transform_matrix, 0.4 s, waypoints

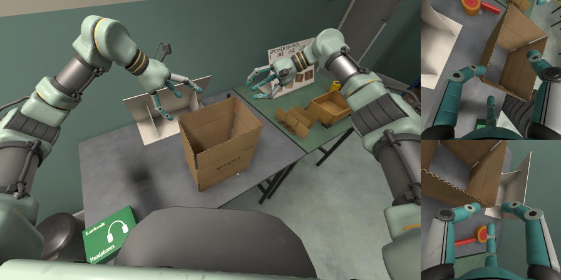R 658 -129 331, 1 76 -64, 87 31 38, 44, tips 0 -30 146, 26 15 147, -26 15 146. L 557 131 355, 26 -51 -82, -12 -86 50, 96, tips 0 76 146, 17 -10 147, -63 -36 147. Base. Head 3 50. Camera 104 4 687, 64 3 -77, 5 -100 0
right matrix: -0.495 0.869 0.009 0.658 0.563 0.313 0.765 -0.129 0.662 0.383 -0.644 0.331; gripper: 0.044; thumb: 0.000 -0.030 0.146; index: 0.026 0.015 0.147; middle: -0.026 0.015 0.146
left matrix: 0.957 -0.118 0.264 0.557 0.035 -0.859 -0.510 0.131 0.287 0.498 -0.819 0.355; gripper: 0.096; thumb: 0.000 0.076 0.146; index: 0.017 -0.010 0.147; middle: -0.063 -0.036 0.147
base: 0.000 0.000 0.000
head: 0.054 0.872

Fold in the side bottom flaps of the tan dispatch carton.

right matrix: -0.494 0.869 0.008 0.658 0.563 0.313 0.765 -0.129 0.663 0.383 -0.644 0.331; thumb: 0.000 -0.030 0.147; middle: -0.026 0.015 0.147
left matrix: 0.957 -0.118 0.266 0.566 0.035 -0.861 -0.508 0.146 0.289 0.496 -0.819 0.355
